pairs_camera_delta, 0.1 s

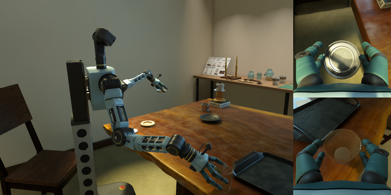R 305 318 933, 83 54 -14, -31 25 -92, 94, tips 19 -55 131, 19 55 131, -19 55 131, -19 -55 131. L 152 -82 2177, 69 60 41, 35 22 -91, 92, tips 19 54 131, 19 -54 131, -19 -54 131, -19 54 131. Base. Camera 609, -5 -97 -25

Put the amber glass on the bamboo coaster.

R: position x=+0 y=+0 z=+0 rotation rx=+0.0 ry=+0.0 rz=+0.0 grip=-12 thumb thumb_x=+0 thumb_y=+9 thumb_z=+0 index index_x=+0 index_y=-8 index_z=+0 middle middle_x=+0 middle_y=-8 middle_z=+0 ring ring_x=+0 ring_y=+9 ring_z=+0 | L: position x=+0 y=+0 z=+0 grip=+1 thumb thumb_x=+0 thumb_y=+0 thumb_z=+0 index index_x=+0 index_y=+0 index_z=+0 middle middle_x=+0 middle_y=+25 middle_z=+0 ring ring_x=+0 ring_y=-25 ring_z=+1 | base forward=+0 left=+0 turn_left=+0.0
